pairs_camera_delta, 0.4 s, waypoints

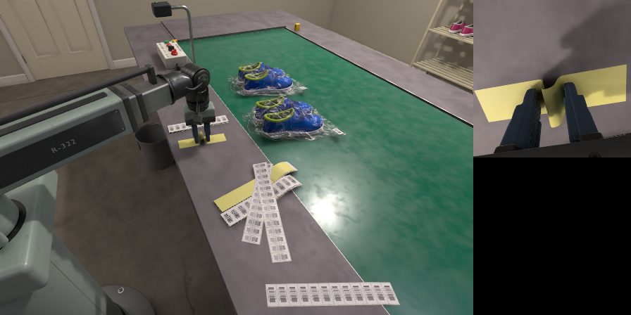R -119 -68 887, -1 74 67, -96 18 -21, 29. Camera 1339, 1 -74 -67

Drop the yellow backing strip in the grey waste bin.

position x=+0 y=+2 z=+1 grip=-20
